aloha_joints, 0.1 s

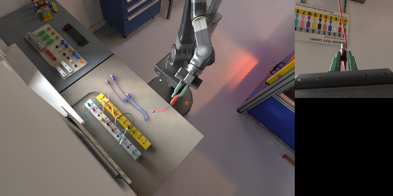R joints -52 -2 102 -60 44 63, 459 239 557, 87 15 -46, -25 95 -17, 14. Torso joints 507. Base. Camera 808 355 1302, -31 -25 -92, -71 71 5
[-0.902, -0.042, 1.781, -1.041, 0.760, 1.101, 0.13, 0.507, 0.000, 0.000, 0.000]

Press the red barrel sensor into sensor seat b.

[-0.903, -0.038, 1.778, -1.043, 0.760, 1.103, 0.00, 0.507, 0.000, 0.000, 0.000]
